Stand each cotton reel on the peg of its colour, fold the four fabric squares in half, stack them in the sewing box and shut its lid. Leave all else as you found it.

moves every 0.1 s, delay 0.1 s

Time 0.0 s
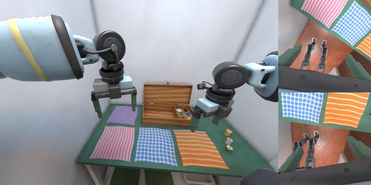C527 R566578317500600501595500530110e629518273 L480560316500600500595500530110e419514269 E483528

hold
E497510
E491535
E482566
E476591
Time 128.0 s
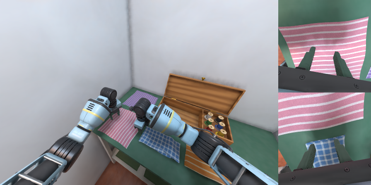C537 R504643332502600502546497589046e566600288 L453642356501600502570498572046e429604283 E500538

R484504506499502501500 L483504515499484500500
R485503505499502501500 L483505514498484500500
R489502504499501501500 L487503511499488501500
R493501503499501501500 L492502507499492501500
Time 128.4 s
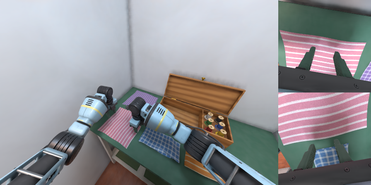C537 R497644334501600500549499587046e559599288 L446644362500600500552500585046e430599287 E500538

R496500501
L499500501
hold
hold
hold
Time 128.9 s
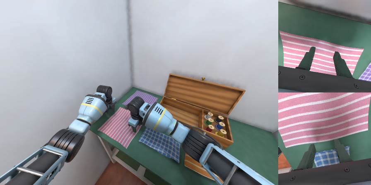C537 R496644335500600500549500587046e558598289 L445644363500600500549500587046e430598288 E500538

R500505501 L497505500
R500511501 L494510500
R500515500 L494516499500499499500
R500516500 L496518500501499499500
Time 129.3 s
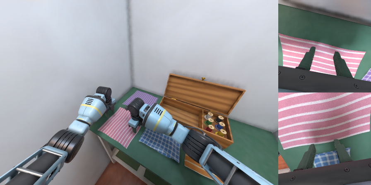C537 R496648335500600500549500587046e557599288 L443648362500600500549500587046e429599287 E500538

R500514500 L498516500
R500510500 L500510500
L501505500
R500501500
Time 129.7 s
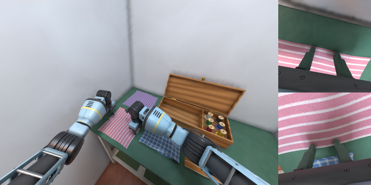C537 R496653335500600500549500587046e557601287 L443653362501600500548499587046e429600286 E500538

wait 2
R500502500 L500502500
R500504500 L500503500
R500504500 L500504500
R500503500 L500503500
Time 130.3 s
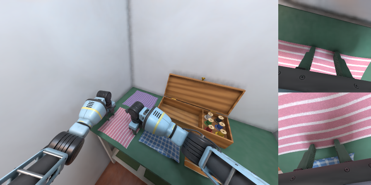C537 R496653335500600500549500587046e557601287 L443654362501600500548500587046e430600286 E500538

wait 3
R500502500
hold
hold
R500502500500500500495 L500502500500500500495
hold
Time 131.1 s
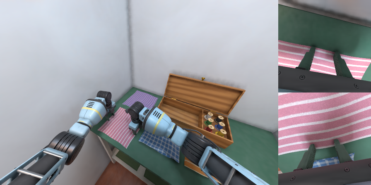C537 R496654335500600500549500587043e557601287 L443654363500600500549500587042e430600287 E500538

R500502500500500500495 L500502500500500500495
hold
R500502501500500500495 L500502501500500500495
hold
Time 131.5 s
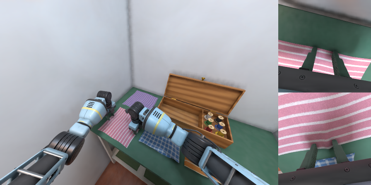C537 R496654335500600500549500587034e557601287 L443654363500600500549500587033e430600287 E500538

R500502500500500500495 L500502500500500500495
hold
R501502500500500500495 L500502500500500500495
hold
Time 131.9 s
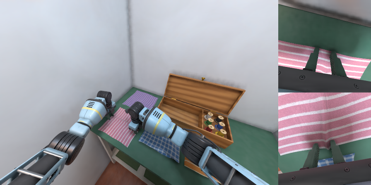C537 R496653335500600500549500587024e557601287 L443654363500600500549500587024e430600287 E500538

hold
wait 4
R501502501499500500493 L500502500500500500493
hold
R500502500500500500493 L500502500500500500493
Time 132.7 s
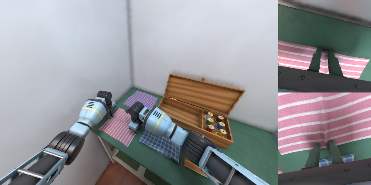C537 R496654335499600500549500587018e557601287 L443654363500600501549500587017e430600287 E500538

R500502499500500500493
L499502500500500499496
R500502500500500499496
L499502500500500500497
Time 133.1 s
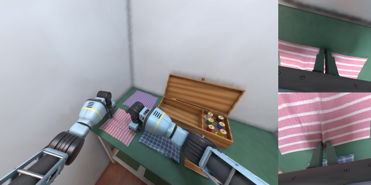C537 R496654335500600501549500587005e557601287 L443654363501600501549499587005e430600286 E500538

R500502499499500500497
hold
hold
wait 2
R500496499501500499500 L500496501
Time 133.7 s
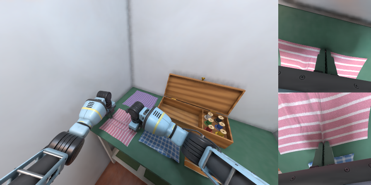C537 R496654335500600500549500587002e557601287 L443654362501600501549499587002e430600286 E500538

R501489500502500499500 L501489502501500499500
R502482503503500498500 L502481504503500499500
R503478505504501497500 L502477504504500498500
R504478507505500497500 L504477507505500497500
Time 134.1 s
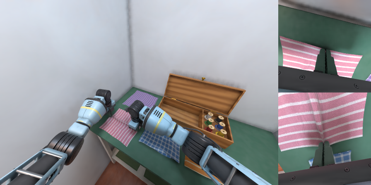C537 R497648336502600504549496587002e558599288 L444648364502600504549496587002e429600286 E500538

R506478510506500496500 L505478509506500496500
R507480512506500496500 L507479512506500496500
R507481514506500496500 L508480513506500496500
R508482515507500496500 L509481515507500496500
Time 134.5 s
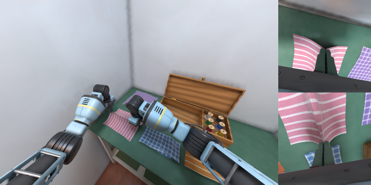C537 R499639340507599512548487586002e559596290 L445640367507599511548487587002e428599287 E500538

R509483515507500496500 L509483516507500496500e499493505
R509483516506500496500 L509483516507500497500
R510484517506500496500 L509483516507500497500
R510485517506500497500 L510484517506500496500
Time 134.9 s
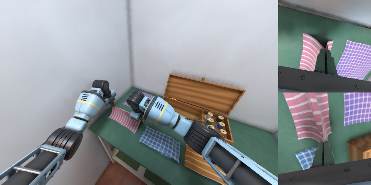C537 R503630347513596523547474584002e560590294 L450630375512597523547474584002e429595289 E500538

R510486518506500497500 L511485518506500496500
R511486519507500497500 L511486519507500496500
R511488518506500497500 L510488519506500497500
R508491514504500497500 L508491514504500498500
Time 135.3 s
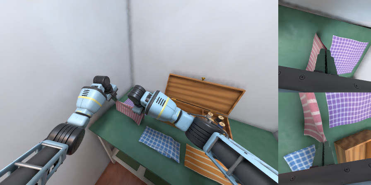C537 R507624354517594531546465582002e561587295 L454624382517593531546464582002e431592292 E500538

R505494509503500498500 L506493510503500498500
R502497504 L502498504502500499500
hold
L500500500
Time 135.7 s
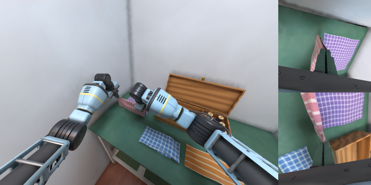C537 R510621359520592535545460580002e562585296 L457621387520591535545459580002e433589293 E500538

hold
hold
hold
hold
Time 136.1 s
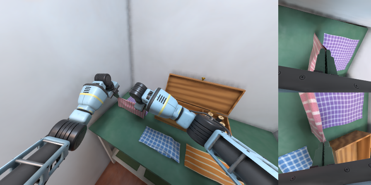C537 R510621359520592535545460580002e562585296 L457621387520591535545459580002e433589293 E500538

hold
hold
hold
hold
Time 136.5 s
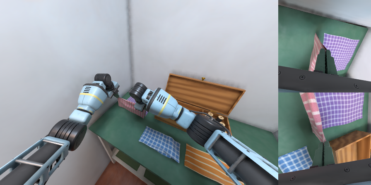C537 R510621359520592535545460580002e562585296 L457621387520591535545459580002e433589293 E500538

hold
hold
hold
hold
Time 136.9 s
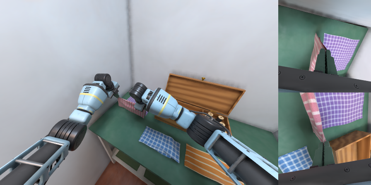C537 R510621359520592535545460580002e562585296 L457621387520591535545459580002e433589293 E500538

hold
hold
hold
R500503497e503499500 L500503496
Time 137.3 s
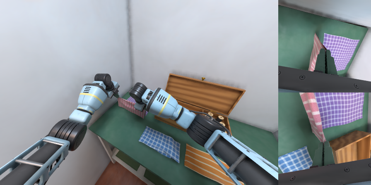C537 R510621359520592535545460580002e562585296 L457621387520591535545459580002e433589293 E500538

R500506492501500499500 L501506491
R500509488 L500510487501500499500
R499511485501500499500 L499511486
R496511485 L497511485501500499500
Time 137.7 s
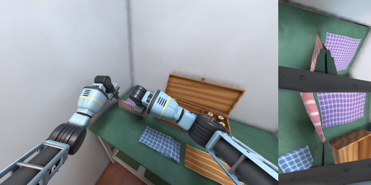C537 R510625355520591536545459579002e564588295 L456625383520591536544458579002e431596289 E500538

R494511486502500499500 L495511486501500499500
R492511486502500499500 L493512486501500499500
R492511486502500499500 L492511486502500498500
R492510486502500499500 L492510486502500498500
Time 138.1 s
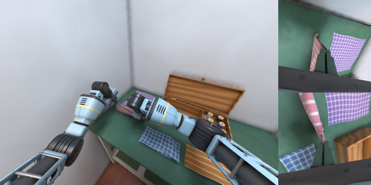C537 R507630349522590538544456578002e564592293 L454629376522590538544456579002e427605282 E500538

R492510486502500499500 L492510487502500499500
R492511487502500498500 L493511487503500499500
R493511488503500498500 L493512487503500498500
R493512487504500498500 L492512488503500498500
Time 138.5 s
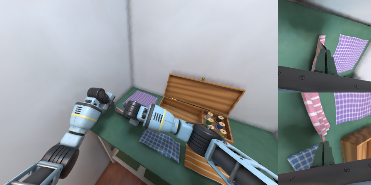C537 R504634343524588542543452577002e562595291 L451634370523588542543452577002e424612275 E500538

R493511487504500498500 L493511488504500498500
R493512488504500498500 L493512488504500497500
R493512488504500498500 L493513488504500497500
R493512488504500498500 L493513488504500498500
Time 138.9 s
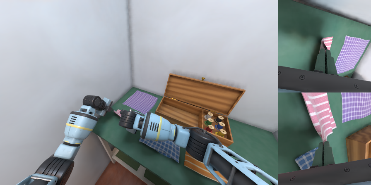C537 R501639338526585546542447574002e560598289 L448639365526585546541447574002e421616268 E500538

R493512488503500498500 L494512488504500498500
R493512488504500497500 L493513488504500498500
R494512488504499497500 L493513489504500497500
R494513489504500498500 L493513489504500497500
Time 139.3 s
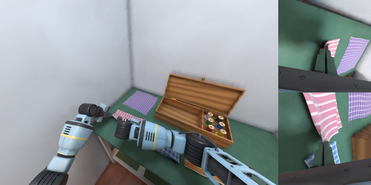C537 R498644332529581551540441570002e557602286 L445644360529581551540442571002e418622259 E500538

R494512489504500498500 L494512489503500498500
R495509491503500498500 L495509491503500498500
R497506494 L497507494
R499503498501500500500
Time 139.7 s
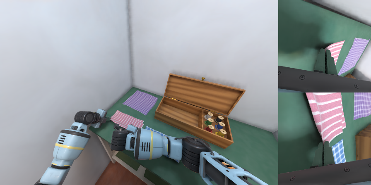C537 R495649328531577556537436567002e554605284 L442649355532577555538436567002e416625251 E500538

hold
hold
R500500500
R500500500500500500518 L499500500500500500518
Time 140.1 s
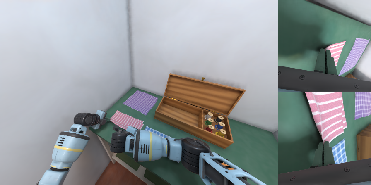C537 R495650327531576556537436567002e554605283 L442650355532577555537436567002e416625250 E500538

hold
L500500500
hold
hold
hold
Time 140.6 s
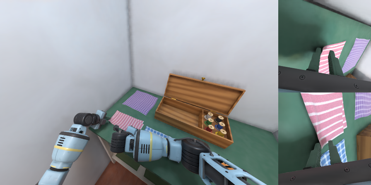C537 R495650327531576556537436567020e554605283 L442650355532577555537436567020e416625250 E500538

R496492494 L496492494
R493484488499500500500e495495504 L493484488e489500493
R494480492495498502500 L495481491496498502500e491496504
R498481501490497503500 L499482497490497504500
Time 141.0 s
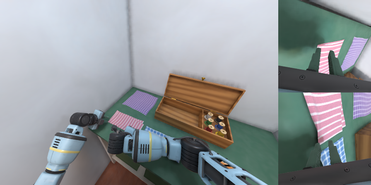C537 R493644324530579554537438569020e554603285 L440645351530579554537438569020e413625249 E500538

R504484511487497504500 L503483505487496505500
R507488518486496505500 L506487509486496506500
R509490522486496506500 L507489511486496506500
R509492524486496505500 L508492511486496505500
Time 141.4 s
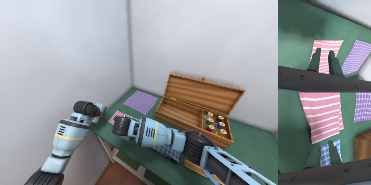C537 R495638331521590538537457582020e558599288 L442638354521590538537457582020e416618264 E500538

R509497525486496505500 L508496511486496506500
R507499524487495506500 L507498512487495506500
R507500523487494506500 L507499512488495506500
R507500524488494506500 L507500512488495506500
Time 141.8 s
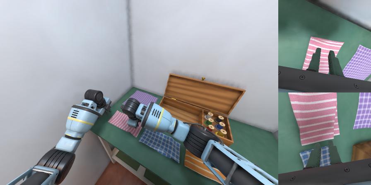C537 R499637341511598519533478592020e559594292 L445637359511597520533478592020e424609278 E500538

R507501525488494506500 L507500513487494506500
R507501525488494506500 L507500513488494506500
R506500521491495505500 L505500510491495505500
R504500514494497503500 L504500506494497504500
